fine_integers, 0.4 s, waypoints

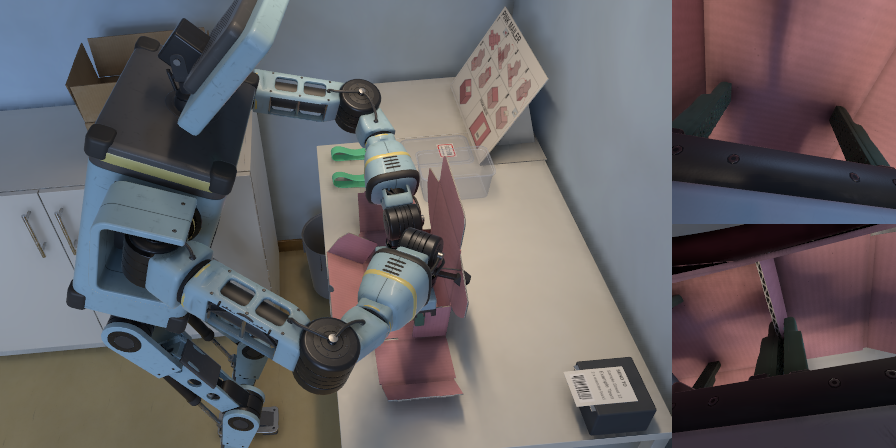R 508 -129 73, 2 1 -100, 13 -99 0, 3. L 475 5 15, 0 -1 -100, -99 -13 0, 103. Base. Camera 429 -1000 1172, -7 72 -69, 100 4 -5
50751,-12874,7274,-31308,-2070,-343,300,47508,500,1485,23549,-20696,130,10303,0,0,0

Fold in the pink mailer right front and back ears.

50689,-12838,6743,-31247,-2124,-80,452,47346,658,2585,23592,-20690,176,10349,5,-9,-3
